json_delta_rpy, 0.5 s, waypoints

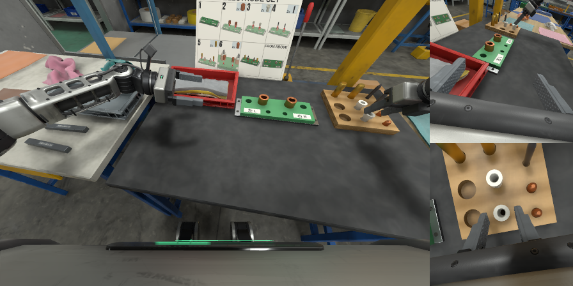R 462 -522 890, 45 -7 -89, -17 -99 0, 42. L 504 51 938, 7 -98 -21, -100 -7 0, 110. Base. Head 0 55. Camera 112 0 1206, 57 0 -82, 0 -100 0

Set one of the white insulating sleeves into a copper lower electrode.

{"right": {"position": {"x": -2.2, "y": 0.9, "z": -16.2}, "rotation": {"roll": -0.4, "pitch": -0.8, "yaw": -0.3}}, "left": {"position": {"x": 0.0, "y": -0.1, "z": 0.0}}}
